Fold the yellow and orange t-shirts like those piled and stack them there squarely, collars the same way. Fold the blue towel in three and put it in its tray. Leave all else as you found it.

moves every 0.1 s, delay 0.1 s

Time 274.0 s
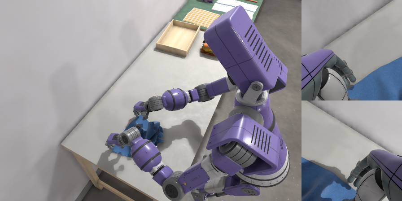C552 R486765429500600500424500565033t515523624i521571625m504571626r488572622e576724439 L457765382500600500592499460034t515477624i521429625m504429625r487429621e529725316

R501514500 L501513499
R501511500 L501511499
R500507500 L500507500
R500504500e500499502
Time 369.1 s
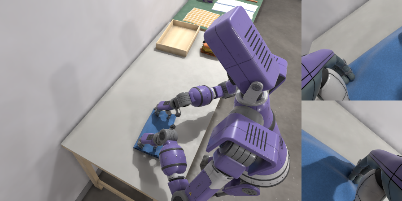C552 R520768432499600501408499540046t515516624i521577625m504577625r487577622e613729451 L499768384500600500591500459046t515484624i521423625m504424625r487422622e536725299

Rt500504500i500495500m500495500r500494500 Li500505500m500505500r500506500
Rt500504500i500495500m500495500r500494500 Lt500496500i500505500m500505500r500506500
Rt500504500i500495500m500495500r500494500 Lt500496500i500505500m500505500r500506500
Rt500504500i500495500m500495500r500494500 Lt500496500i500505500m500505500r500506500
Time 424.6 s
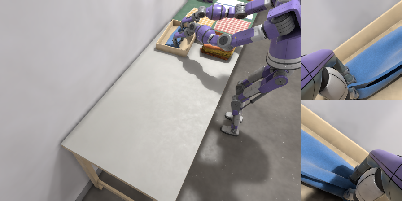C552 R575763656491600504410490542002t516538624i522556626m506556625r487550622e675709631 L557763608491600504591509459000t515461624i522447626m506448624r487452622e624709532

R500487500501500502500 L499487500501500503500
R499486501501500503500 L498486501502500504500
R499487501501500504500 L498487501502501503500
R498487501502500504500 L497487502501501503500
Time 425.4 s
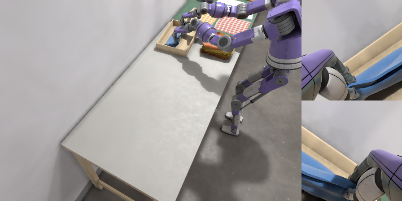C552 R574752657482598508411480541002t516539624i522556626m506556625r487550622e679710633 L555752609482598508589520459000t515461624i522446626m506448624r487452622e623708529

hold
hold
hold
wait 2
R499497500500500501500 L500497501501500501500
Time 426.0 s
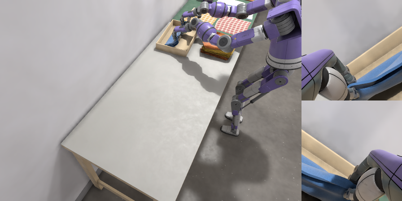C552 R574751657481598509411479541002t516539624i522556626m506556625r487550622e679710634 L554751610481598509589521459000t515461624i522446626m506448624r487452622e623708530

R499494501500500502500 L498494501
R498490501501500502500 L497490501501500502500
R498487501501500503500e502498506 L496487502501500503500
R497484501502500504500 L495484502501500504500e495495498
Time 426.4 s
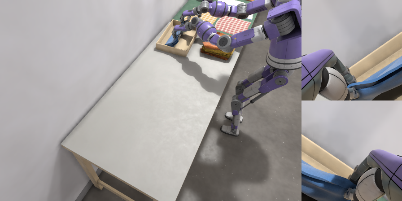C552 R573747657478597510412476541002t516539624i522556626m506556625r487550622e679710635 L553747610478597510588524459000t515461624i522446626m506448625r487452622e622708529

R497483502502500504500 L494482502502500504500e494494498
R496481502502500504500 L494482503502500504500e496495499
R496481502502500504500 L494482503502500504500
R495481502502500504500 L494482503502500504500
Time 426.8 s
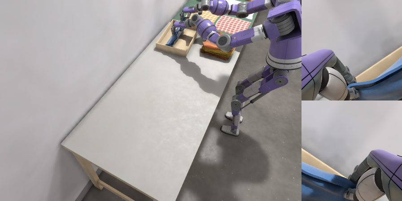C552 R571739658473595513413470540002t516539624i522556626m506556625r487550622e680709636 L551739612473595513586530460000t515461624i522446626m506448625r487452622e621706529

R495482503502500505500m499486493 L494482503502500505500
R495482503502500505500 L494482503502500505500
R495482503502500505500r500499500 L494482503502500505500
R495481502502500505500 L494481503502500505500
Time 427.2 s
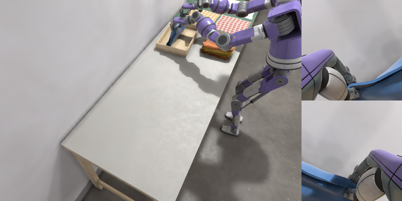C552 R568731660466593516416462539002t516539624i522556626m504556625r487550622e679708637 L548731613466593516584538461000t515461624i522446626m506448625r487452622e619704529

R496483502502500505500 L495482502502500505500
R496482502502500504500 L495482502502500504500
R497481501502500504500t506542474 L496482502502500504500
R497482501 L497482502
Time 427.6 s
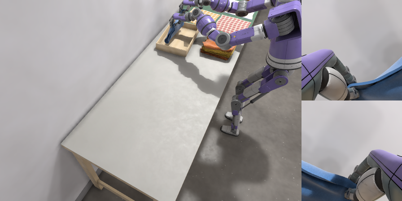C552 R567723660460590519418456537002t516539624i522557626m503556625r487549622e679707638 L545723614460590519581544462000t515460624i522446626m506447625r487452622e619702529

R498485501501500502500 L498484501501500502500
R499488501501500502500 L499488501501500502500
R500492500501500502500 L499493500
L499496500500500501500
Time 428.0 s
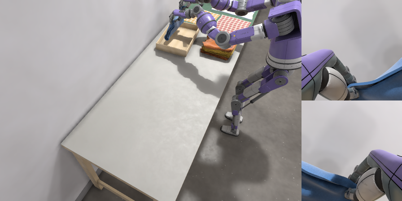C552 R566718661458588520420453537002t516540624i522557626m503556625r487549622e679706638 L545718615458589520580546463000t515460624i522446626m506447625r487452622e618701529

R500499500
hold
hold
hold
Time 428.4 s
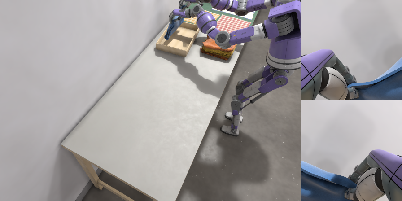C552 R566717661457588520420453537002t516540624i522557626m503556625r487549622e679706638 L544718615457588520580547463000t515460624i522446626m506447625r487452622e618701529

hold
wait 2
R499502501 L499502500
R497505502500500501500 L497504501501500501500
R495508502501500502500 L495508502501500502500
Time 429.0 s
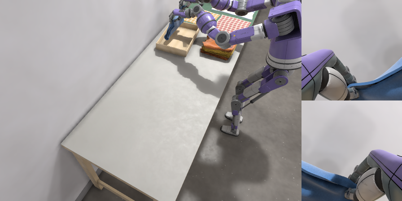C552 R566718661457588520420453537002t516540624i522557626m503556625r487549622e678706638 L544718615457588520580547463000t515460624i522446626m506447625r487452622e618701529

R494510502501500503500 L494511503501500503500
R493512503501500503500 L494513504501500503500
R494514504502500503500 L494514503502500503500e502502502
R495515503502500504500 L495515502502500504500
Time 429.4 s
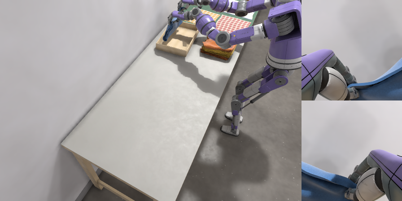C552 R563723662454586521422449536002t516540624i522557626m503556625r487549622e678707636 L541723616454586521578551464000t515460624i522446626m506447625r487452622e619702531

R496515501501500504500 L496515501501500504500
R497515501 L497516501501500502500
R498516501 L498515501
R499516501 L499516501
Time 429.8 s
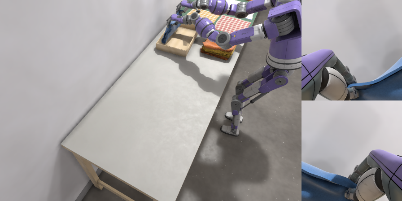C552 R561729663451584522424446535002t516540624i522557626m503556625r487549622e677709634 L539730617451584523576554465000t515460624i522446626m506447625r487452622e621704532

R499516500 L499516500
R502514499 L502514499499500499500
R505511498500500498500 L505510498499500498500
R510509496499500497500 L510509496499500498500
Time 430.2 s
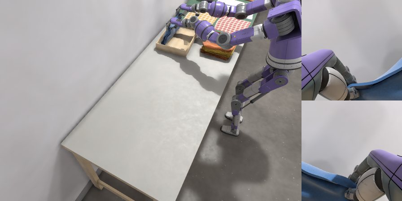C552 R561736663451584522423446535002t516540624i522557626m503556625r487549622e678711632 L540736617452585522577553464000t515460624i522446626m506447625r487452622e622706533

R513508494498500497500 L513509494499500497500
R514508494498500497500 L514509493498500496500
R512509494499500497500 L512508493498500497500
R511509495499500496500 L512509494498500496500
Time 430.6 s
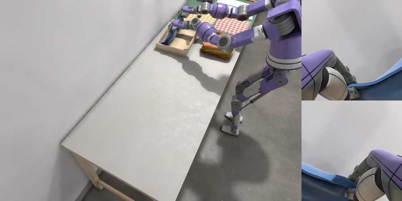C552 R567740660455587520421451536002t516540624i522557626m503556625r487549622e682714633 L545740614455587521579549463000t515460624i522446626m506447625r487452622e624710529

R511509495498500496500 L511509494498500496500
R511509495498500496500e508503505 L511509495498500496500e500503493
R511510494498500495500 L511510495498500496500e500503493
R510509495498500496500 L510510495498500495500
